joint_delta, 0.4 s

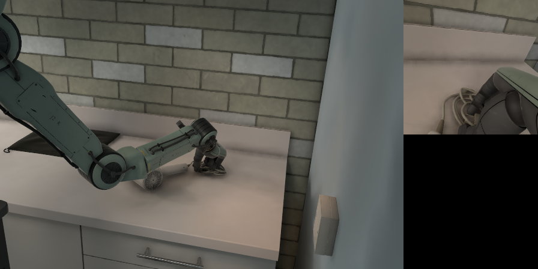R joints 36 29 70 26 -63 -1, 712 -302 18, 22 36 -91, 86 -52 0, 8, tips 21 39 148, 21 79 149, 8 53 87, -13 48 78. Torso joints 671. Camera -589 -576 671, 91 19 -37, 23 -97 4

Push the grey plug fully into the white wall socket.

R500501495499502500492t499505499i500495500m500500494r500500495
